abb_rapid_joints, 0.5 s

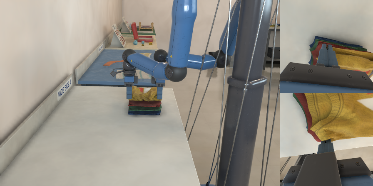R joints -54 9 89 0 -98 1, 323 114 89, 0 -1 -100, 80 -60 0, 3. L joints 6 -3 103 0 -100 -133, 418 249 89, 0 0 -100, 80 -60 0, 4. Torso joints 794. Base. Camera -807 1113 605, 75 -58 -31, -60 -80 2
T_ROB_R: MoveAbsJ [-53.6,8.7,89.3,0.0,-98.4,0.7], vmax, fine, tool0;
T_ROB_R: g_MoveTo 3.1;
T_ROB_L: MoveAbsJ [5.6,-2.7,102.7,0.0,-100.0,-132.8], vmax, fine, tool0;
T_ROB_L: g_MoveTo 3.9;
Set_torso [793.7];
Set_base [0.0,0.0,0.0];

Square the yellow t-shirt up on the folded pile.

T_ROB_R: MoveAbsJ [-53.6,8.4,89.6,1.4,-98.1,1.3], vmax, fine, tool0;
T_ROB_R: g_MoveTo 0.0;
T_ROB_L: MoveAbsJ [5.9,-3.1,103.1,-0.9,-100.7,-133.2], vmax, fine, tool0;
T_ROB_L: g_MoveTo 3.4;
Set_base [-0.1,0.0,0.0];
